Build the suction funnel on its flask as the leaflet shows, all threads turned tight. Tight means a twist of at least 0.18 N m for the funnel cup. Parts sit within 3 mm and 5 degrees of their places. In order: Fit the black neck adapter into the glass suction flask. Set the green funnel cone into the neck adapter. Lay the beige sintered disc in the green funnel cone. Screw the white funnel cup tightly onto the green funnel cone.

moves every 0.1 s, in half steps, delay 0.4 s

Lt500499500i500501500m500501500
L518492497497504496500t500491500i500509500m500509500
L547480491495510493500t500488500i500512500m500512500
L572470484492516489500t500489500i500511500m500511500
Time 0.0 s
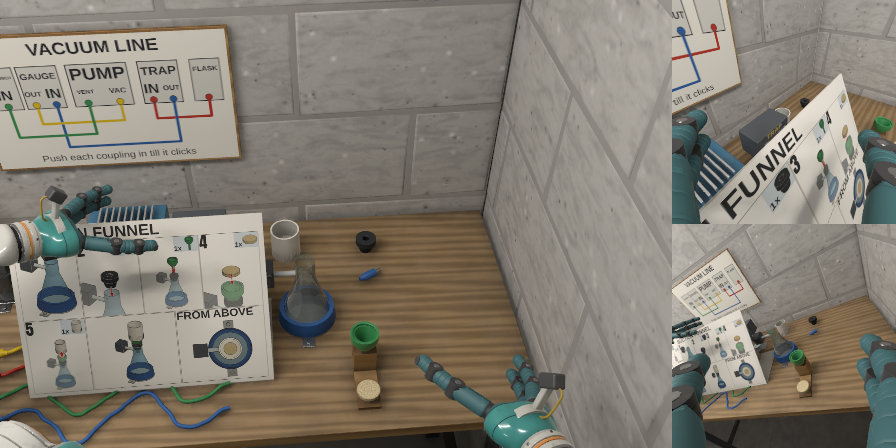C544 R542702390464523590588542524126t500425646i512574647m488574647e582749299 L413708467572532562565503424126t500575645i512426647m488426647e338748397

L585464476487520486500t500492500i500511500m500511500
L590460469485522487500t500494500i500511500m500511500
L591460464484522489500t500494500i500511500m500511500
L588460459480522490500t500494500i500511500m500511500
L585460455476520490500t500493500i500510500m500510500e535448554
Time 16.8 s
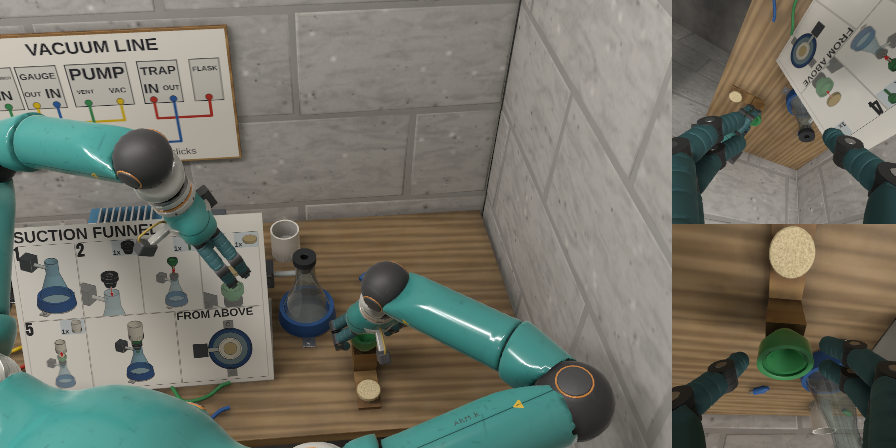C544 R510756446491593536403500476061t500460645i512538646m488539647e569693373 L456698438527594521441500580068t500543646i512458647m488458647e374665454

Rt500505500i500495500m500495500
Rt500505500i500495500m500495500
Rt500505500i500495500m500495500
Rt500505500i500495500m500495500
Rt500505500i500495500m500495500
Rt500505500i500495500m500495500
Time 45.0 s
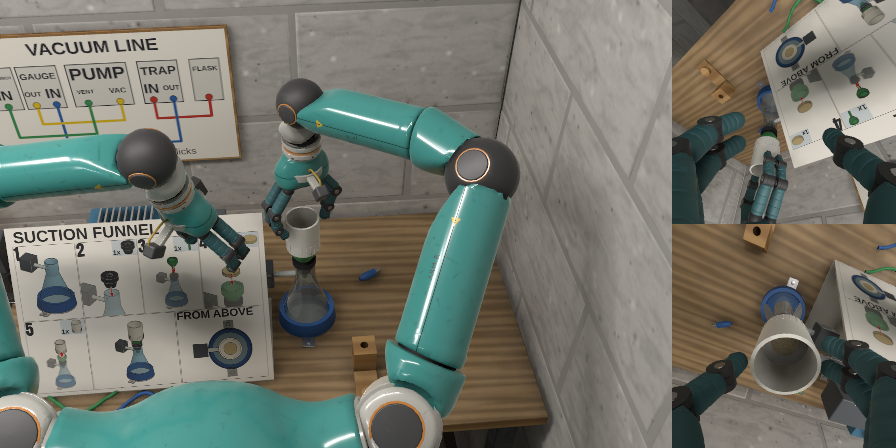C544 R484716474500600500418500442063t500459645i512540646m488540646e544653429 L452698443518594529415500553068t500543646i512458647m488458647e369664428

R500502500501392498500
R498500499502392499500
R498502499502398499500
R500500500501436498500
hold
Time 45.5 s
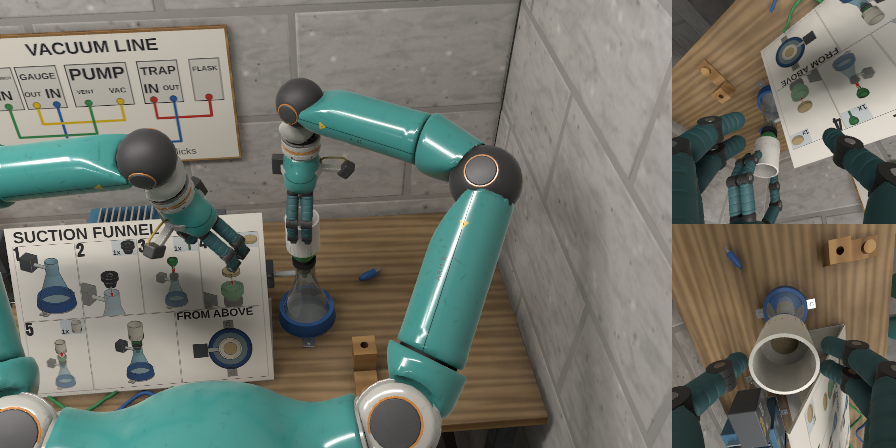C544 R484715475500600501506501400064t500459645i512540646m488540646e547659433 L452698443518594529415500553068t500543646i512458647m488458647e369664428

R500500500500498500500
hold
Rt500504500i500496500m500496500
Rt500505500i500495500m500495500
Ri500495500m500495500
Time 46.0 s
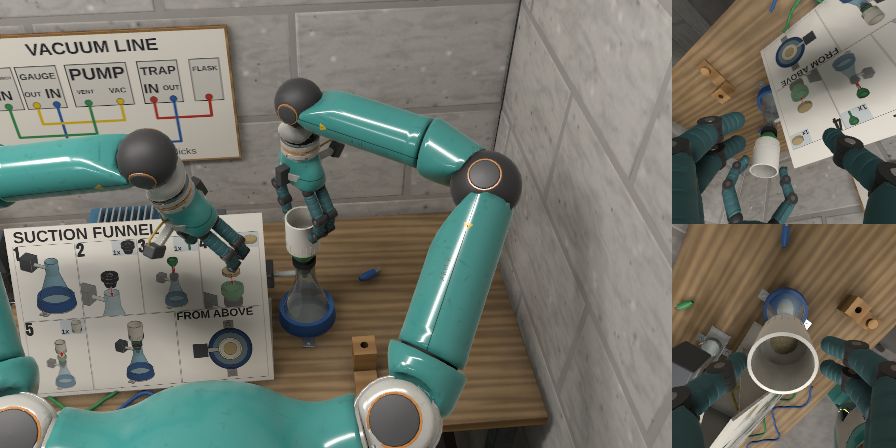C544 R484715474500600500568500427064t500459645i512540646m488540646e548663435 L452698443518594529415500553068t500543646i512458647m488458647e369664428

Rt500505500i500495500m500495500
Rt500505500i500495500m500495500
Rt500499500i500495500m500495500
Rt500504500i500497500m500497500
Rt500514497i500491498m500491498
Rt500524494i500485497m500485497
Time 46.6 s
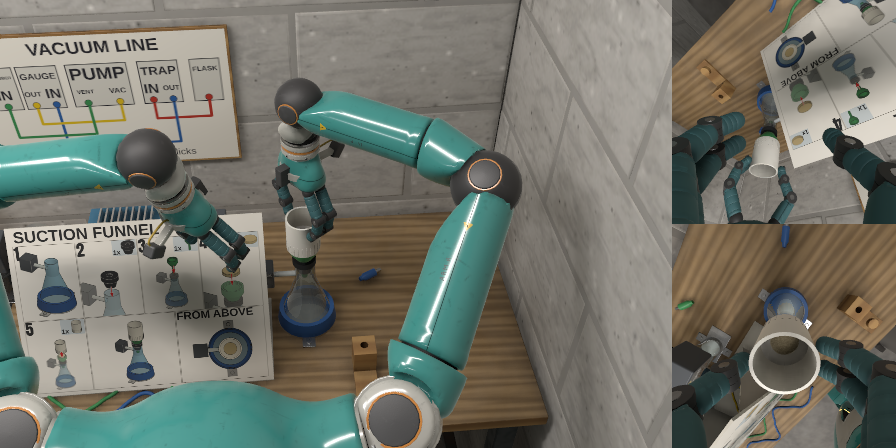C544 R484715474500600501568500426054t500464645i512535646m488535646e548663435 L452698443518594529415500553068t500543646i512458647m488458647e369664428

Rt500525493i500483496m500482496
R500502500500502500500t500525493i500481496m500481496
R500508500500512500500i500481495e499494496
R500512500500530500500
R500514500500558500500
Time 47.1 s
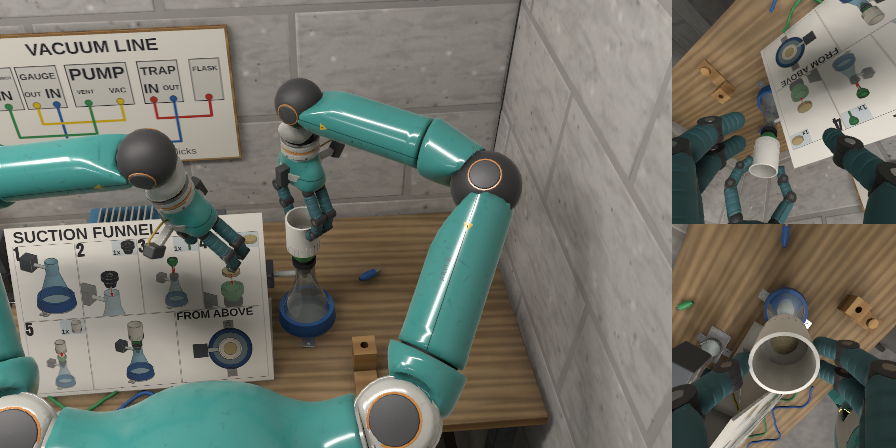C544 R484715474500600500568500426050t500466645i512532646m488533646e548663435 L452698443518594529415500553068t500543646i512458647m488458647e369664428

R500512500498584501500
R500512500498598501500
R502512501498602501500e495482488
R502512501498600501500e493480488
R500512500498600501500e493482490
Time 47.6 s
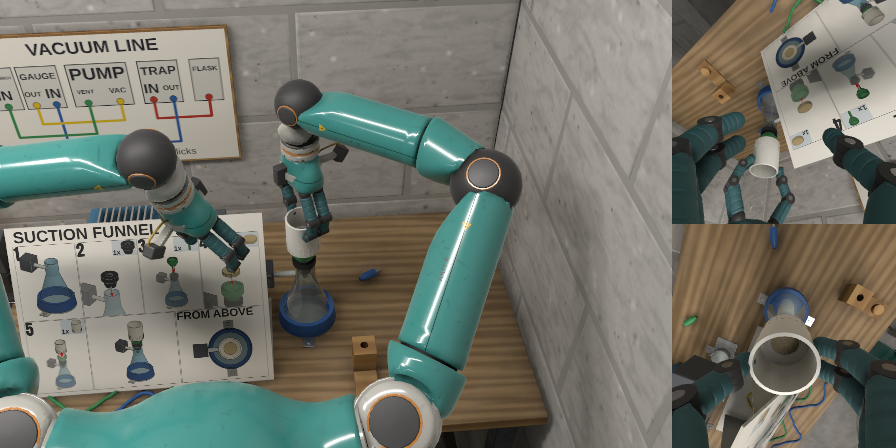C544 R484716475500600501549501413049t500466645i512532646m488532646e547661434 L452698442518594529415500553068t500543646i512458647m488458647e369664428

R500512500498602501500e493484490
R500512500498602501500e491482489
R500512500498600501500
R500512500498600501500
R500512500498600501500
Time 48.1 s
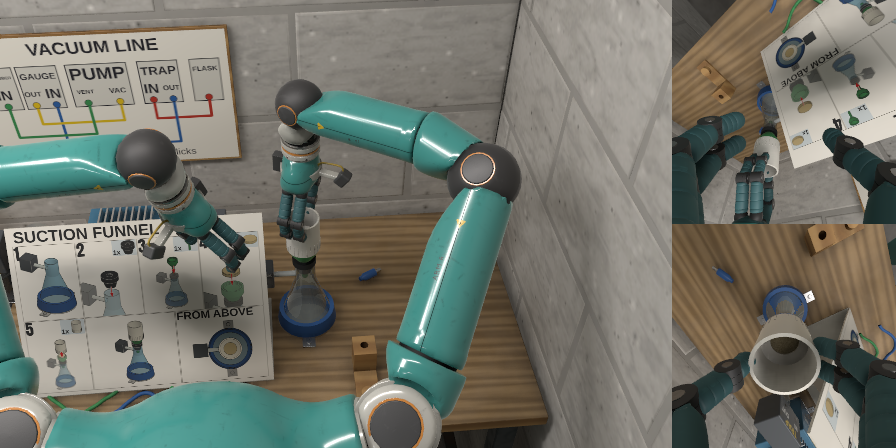C544 R484716475500600501460501408049t500466645i512532646m488532646e546656431 L452698442518594529415500553068t500543646i512458647m488458647e369664428

R502512501498596501500
R502506501498572501500
R500502500498546501500e490488491
R500502500498522501500
R500502500499508502500
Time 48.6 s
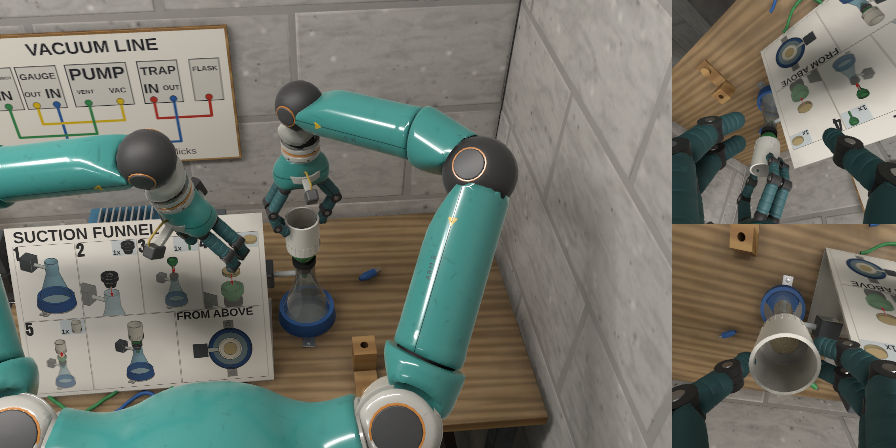C544 R484716474500600502403501477049t500467645i512532646m488533646e543651428 L452698442518594529415500553068t500543646i512458647m488458647e369664428

hold
hold
Rt500518496i500485498m500485497 L500500500500498500500
R500502500500498500500t500506499i500495499m500495499
R500502500500496500500t500499500i500501500m500501500 L500502500500498500500
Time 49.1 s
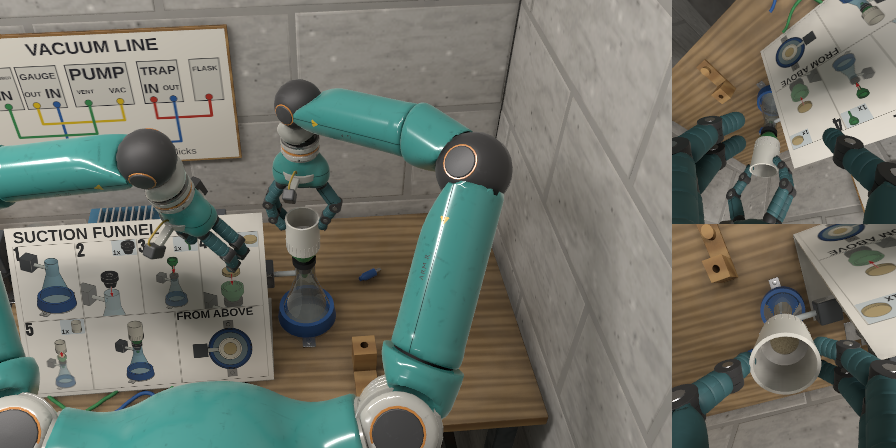C544 R484716474501600501401500515049t500467645i512532646m488533647e541648426 L452698443518594529415500553068t500543646i512458647m488458647e369665428

R500502500499496502500t500498500i500502500m500502500 L499502502500496500500
R500502500499496502500t500497500i500503500m500503500 L499500502500496500500
R500498500500492500500t500496500i500504500m500504500 L500500500500496500500
R500476500500474500500t500494500i500506500m500506500 L500500500496496501500
R501454502500450500500e509508505 L502500501492492500500
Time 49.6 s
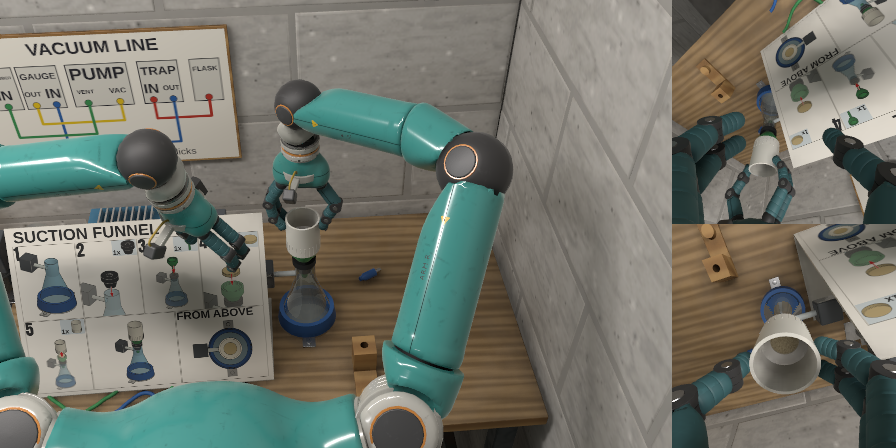C544 R484716474501600501401501514051t500465645i512534646m488534647e541648426 L452698443518594530414500552068t500543646i512458647m488458647e370664428

R515450513499428502500m500503500e521522512 L505500504488484499500
R533462524498414508500 L510500509485476500500
R539480532495410517500t500499501 L520500518484474499500
R538496534490412526500 L528500527485472500500e538486507
R534508533489416537500 L532502532485472502500e545478503
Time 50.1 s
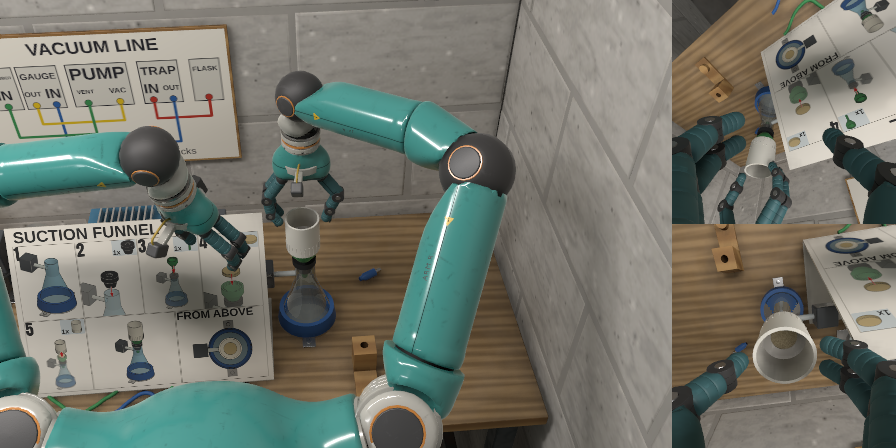C544 R484711474500600501400500493064t500459645i512540647m488540647e542649426 L452698443516595528412501547068t500543646i512458647m488458647e370664428

R529516529491418547500e526556526 L537500538487472502500
R526526524493422554500e523562528 L544502542487472502500e560490509
R522530523497428560500 L547504545487474502500e564482502
R519536520502434565500 L547504547489474503500
R515544515505438570500 L549506547491474504500
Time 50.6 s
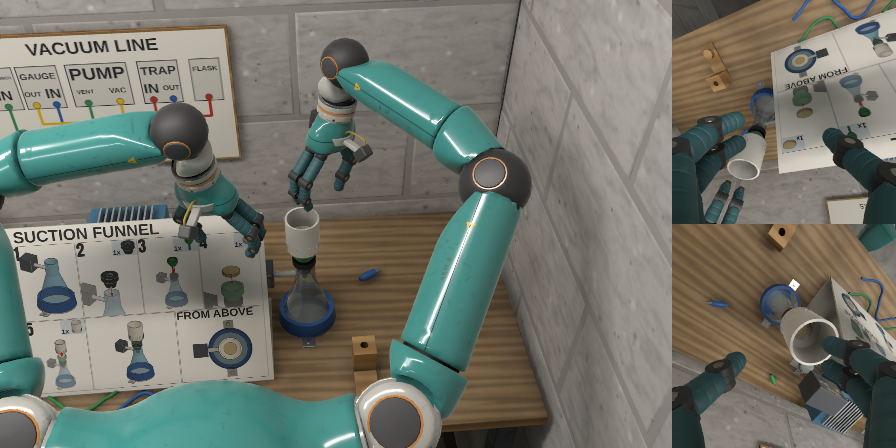C544 R492706482482598487438479425066t500457646i512541646m488541647e551661433 L457698448511598517403506524068t500543646i512458647m488458647e379661430

R512554510510442574500 L551512548491476504500e578500504
R509560507513448577500 L552514550491478504500e584502499
R504570499519454578500 L552518550493478504500e587514500
R502578494523462578500 L550524550493480502500
R499572489523472565500 L540524541495486503500
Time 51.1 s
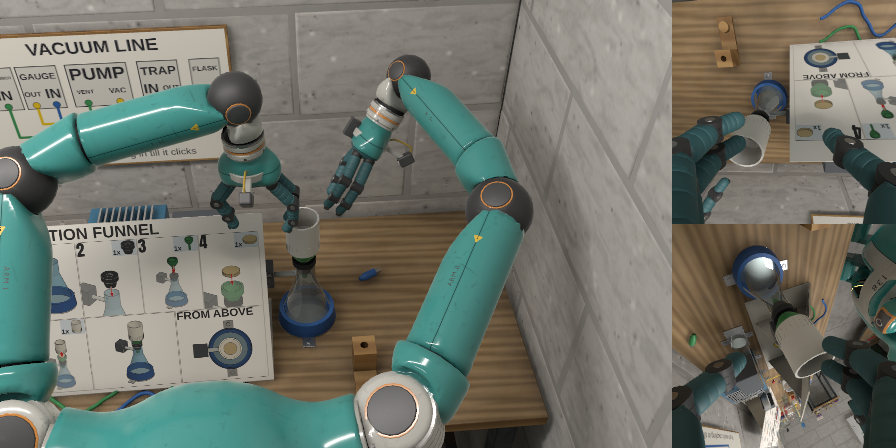C544 R497713487450578463508462408066t500457646i512541646m488541647e555681441 L468699459505600508400505500068t500543646i512458647m488458647e398658432

R497558489520482545500 L527522529498490501500
R498534491512492524500 L515512515500494500500
R499512496504498507500
R498500499
hold
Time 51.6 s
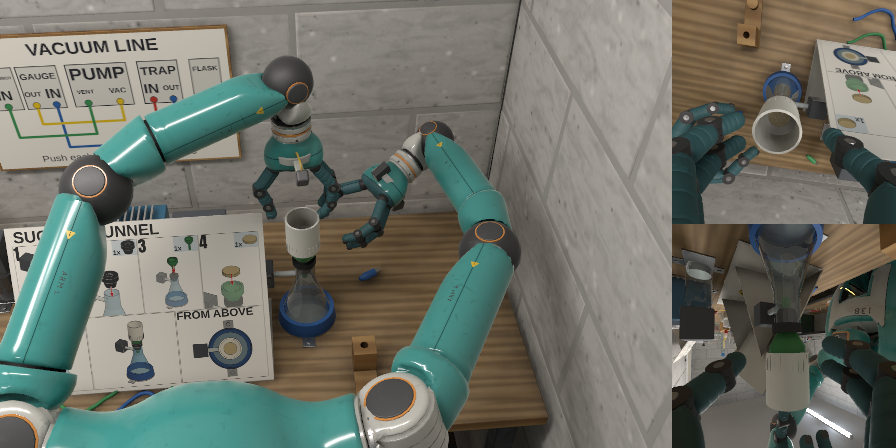C544 R498732486426536443563507422066t500458646i512541646m488541647e556706446 L482704472500600500402500479068t500543646i512458647m488458647e421663433

hold
hold
R481500488501498498500 L494510505
R462500474 L491518510
R453500468 L491524510
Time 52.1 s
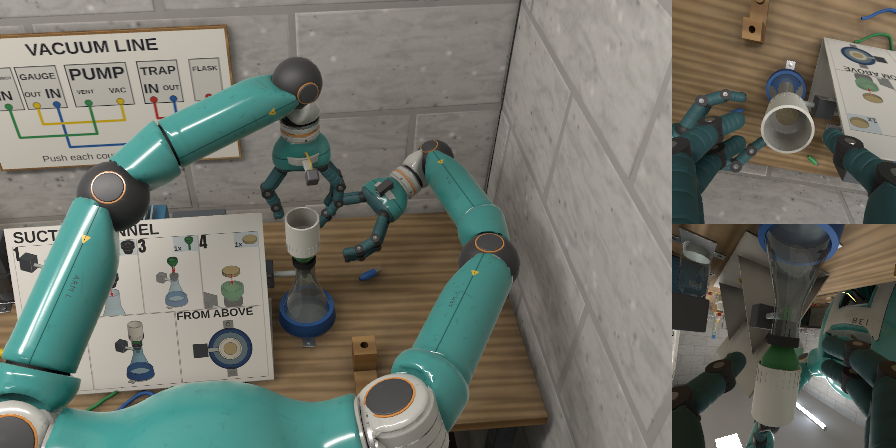C544 R497736485424531442564518425066t500458646i512541646m488541647e557710445 L484706474500600500403500477068t500543646i512458647m488458647e425665433

R456500466502500501500 L494524505
R459500469 L498526501
R466500474 L500524500
R480500484 L499516502
hold
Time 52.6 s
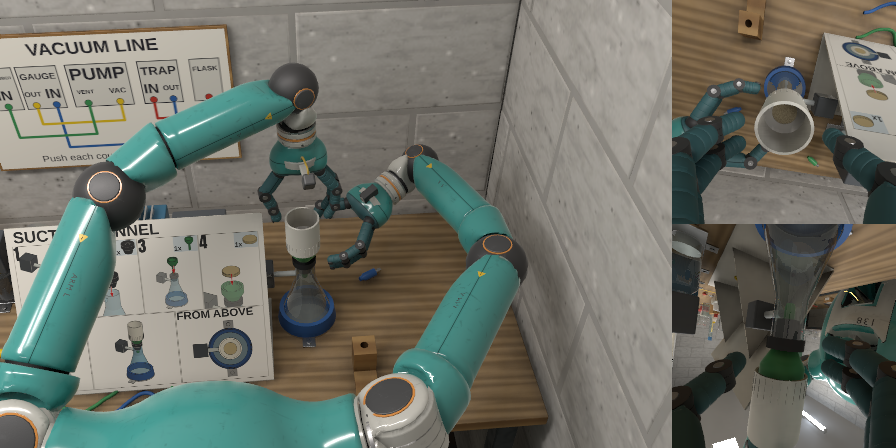C544 R489736479425532442565518426066t500458646i512541646m488541647e559710444 L482710476500600500403500477068t500543646i512458647m488458647e423666434

L500500500
hold
Lt500496500i500504500m500504500
Lt500495500i500505500m500505500
Lt500495500
Lt500495500i500505500m500505500
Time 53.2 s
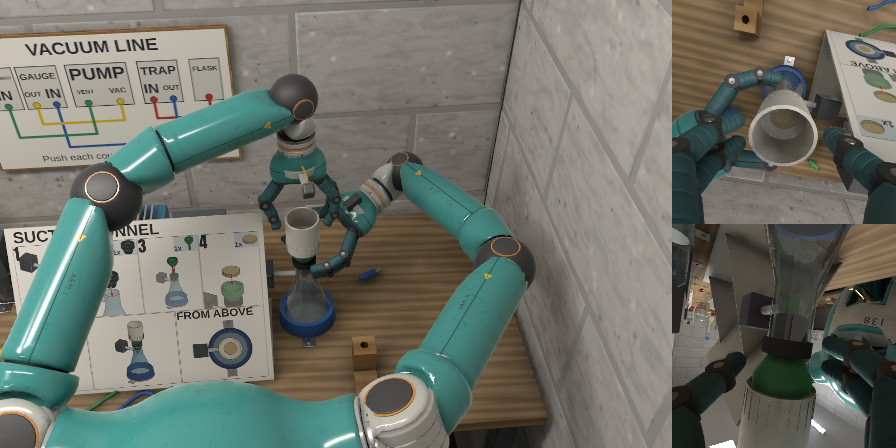C544 R483736475425532442565518426066t500458646i512541646m488541647e562709442 L482714476500600500403500477068t500543646i512458647m488458647e421668435

Lt500495500i500505500m500505500
Lt500495500i500505500m500505500
Lt500495500i500505500m500505500
Lt500496499i500503499m500503499
Lt500486497i500510498m500510498
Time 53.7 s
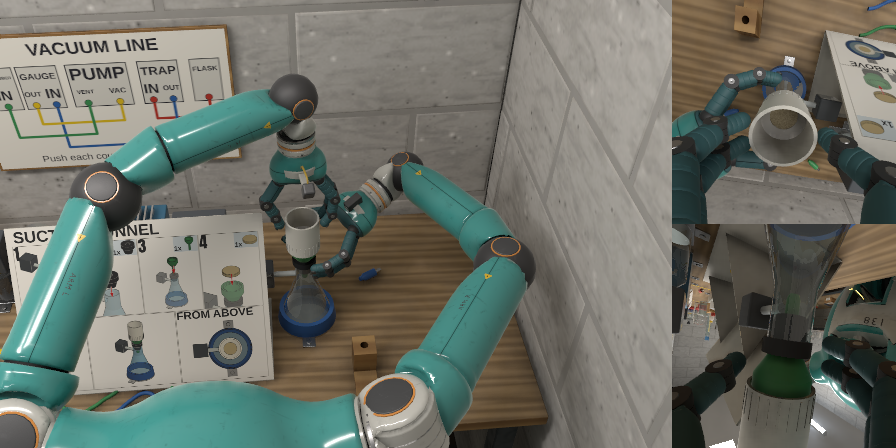C544 R484736475425532442565518426066t500458646i512541646m488541647e562709442 L482714476500600500403500477056t500537646i512464647m488464647e421668435

Lt500477493i500517496m500517496
Lt500475492i500519495m500519495
L500508500t500475492i500520495m500521495
L500514500i500521495
L500514500i500520495
L500514500499500502500t500476493
hold
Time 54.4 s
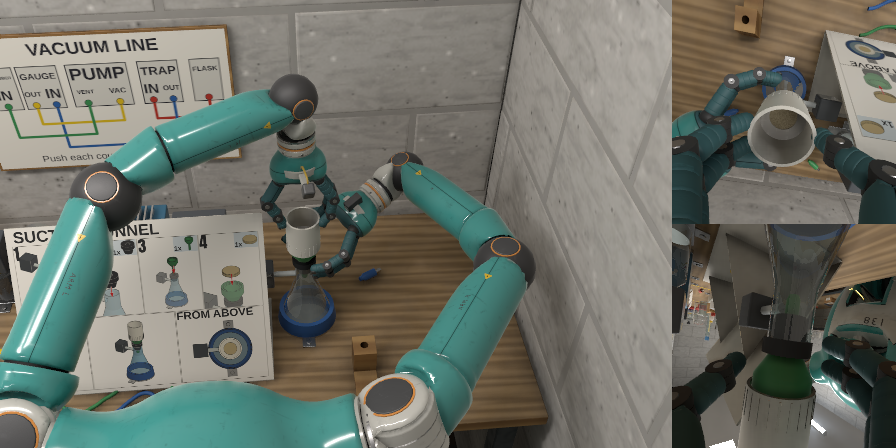C544 R484736475425532442565518426066t500458646i512541646m488541647e562709442 L482714476500600500403500477049t500533645i512467646m488467646e421668435

hold
Rt500504500i500496500m500496500 L500512500499544502500
Rt500505500i500495500m500495500 L500514500500588500500
Rt500505500i500495500m500495500 L500514500500604500500
Rt500505500i500495500m500495500 L500514500500604500500
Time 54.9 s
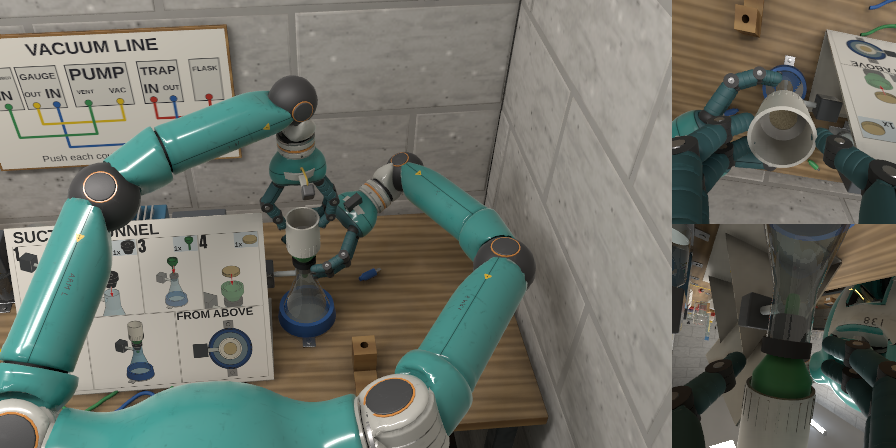C544 R484736475425532442565518426066t500458646i512541646m488541647e562709442 L482714476500600501403501477049t500533645i512467646m488467646e420668435

Rt500505500i500495500m500495500 L500512500500606500500
Rt500505500i500495500m500495500 L500512500500606500500
Rt500506500i500495500m500495500 L500514500502606501500
Rt500506500i500495500m500495500 L500514500502606501500
Rt500506500i500495500m500495500 L500512500500606500500
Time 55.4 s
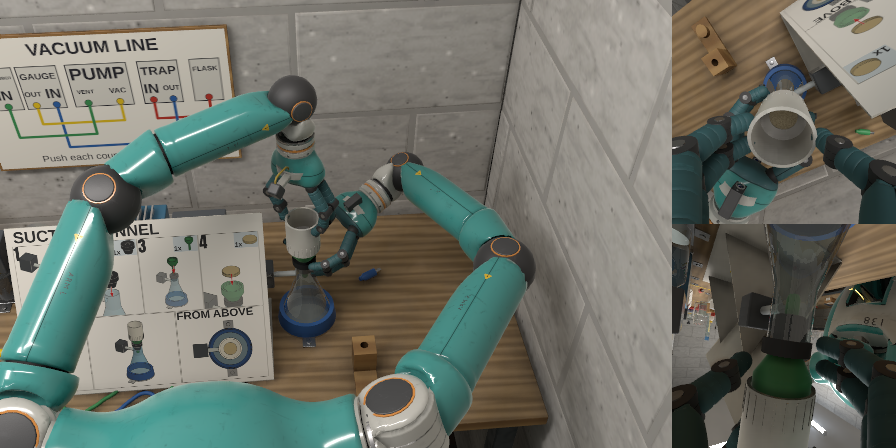C544 R483736475425532442565518426056t500463646i512536647m488536647e562709442 L482714476501600500410500544049t500533645i512467646m488467646e420670437

Rt500501500i500501500m500495500 L500512500499606502500
Ri500501500m500495500 L500512500502606501500
Rt500502499i500499500m500499500 L498512499502606501500
Rt500512497i500492498m500494498 L498512499500606500500
Rt500520494i500485497m500487496 L500514500500606500500
